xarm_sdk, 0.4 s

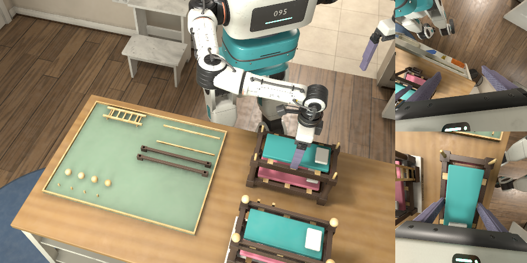R 533 -76 177, 0 0 -100, -82 57 0, 103. L 380 280 333, 0 0 -100, 0 100 0, 128. Base. Camera 1118 -606 1235, -57 19 -80, 31 95 0
right.set_servo_cartesian([533.3, -75.6, 177.2, 179.8, 0.1, -124.6])
right.set_gripper_position(685)
left.set_servo_cartesian([380.2, 280.0, 333.5, 180.0, 0.0, -180.0])
left.set_gripper_position(850)
base.move(0.0, 0.0, 0.0)

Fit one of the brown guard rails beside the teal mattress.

right.set_servo_cartesian([516.6, -105.7, 213.3, 179.8, 0.1, -124.6])
right.set_gripper_position(419)
left.set_servo_cartesian([380.3, 280.0, 333.5, 180.0, 0.0, -180.0])
base.move(0.1, 0.0, 0.0)
